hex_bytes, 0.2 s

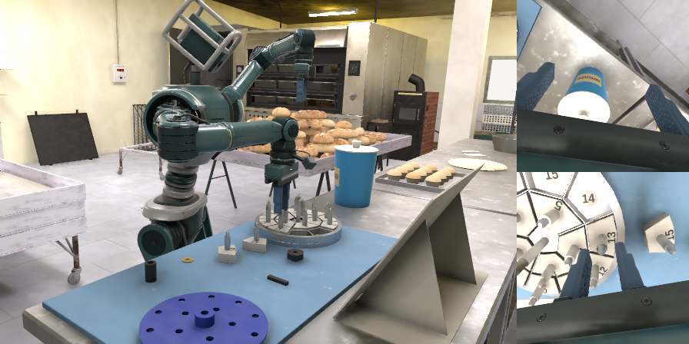R 71 330 1096, 1 100 1, -47 1 -88, 29. L 158 61 1579, 0 100 0, 21 0 98, 110. Base. Camera 436, 1 21 98, 100 -3 0

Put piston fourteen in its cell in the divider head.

7B48E17367F57EC780A29800800800800800800000800800800
